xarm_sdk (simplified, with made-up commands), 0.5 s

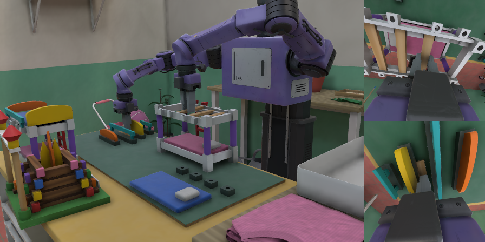R 473 -396 49, 0 0 -100, 100 1 0, 0. L 419 -26 183, -3 0 -100, 2 -100 0, 20. Base. Camera 1152 918 440, -58 -78 -25, -80 60 -3
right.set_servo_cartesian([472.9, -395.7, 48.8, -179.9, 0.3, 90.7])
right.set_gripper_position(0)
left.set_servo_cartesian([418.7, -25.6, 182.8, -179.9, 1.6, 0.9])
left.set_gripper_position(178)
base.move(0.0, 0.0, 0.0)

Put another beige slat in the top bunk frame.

right.set_servo_cartesian([473.3, -395.8, 48.5, -179.9, 0.2, 90.7])
left.set_servo_cartesian([418.6, -26.0, 179.9, -180.1, 0.1, 0.8])
left.set_gripper_position(314)
base.move(-0.1, 0.0, 0.0)
